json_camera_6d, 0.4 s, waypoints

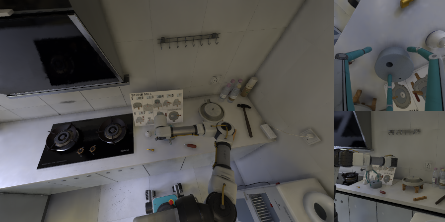R -1 199 1043, 13 46 88, -45 -76 46, 118, tips 0 -66 200, 57 33 199, -54 33 199. Base. Camera 1025, 0 -57 -82
{"arm": {"position": [-0.001, 0.199, 1.043], "rotation": [-0.884, 0.455, -0.109, -0.451, -0.765, 0.461], "gripper": 0.118, "thumb": [0.000, -0.066, 0.200], "index": [0.057, 0.033, 0.199], "middle": [-0.054, 0.033, 0.199]}, "base": [0.000, 0.000, 0.000]}

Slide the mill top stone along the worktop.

{"arm": {"position": [0.004, 0.167, 1.027], "rotation": [-0.881, 0.441, -0.173, -0.464, -0.731, 0.501], "gripper": 0.152, "thumb": [0.000, -0.089, 0.200], "index": [0.077, 0.044, 0.199], "middle": [-0.066, 0.039, 0.203]}, "base": [0.000, 0.000, 0.000]}
